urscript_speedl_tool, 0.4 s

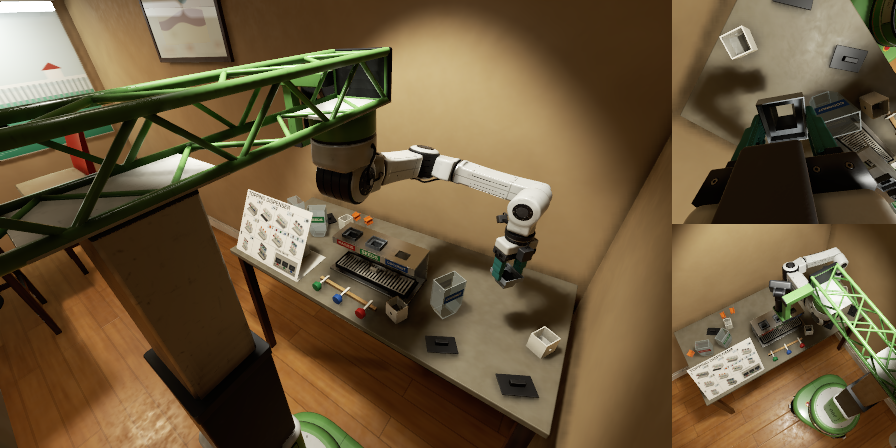R 452 642 650, 1 100 0, -97 1 -23, 57. Base. Camera 890, -4 55 83, 100 8 0

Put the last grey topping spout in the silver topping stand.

speedl(in_tool([-0.216, 0.154, -0.005, 0.00, 0.00, -0.50]), a=5)
rq_move(127)
set_base([0.000, 0.000, 0.000])
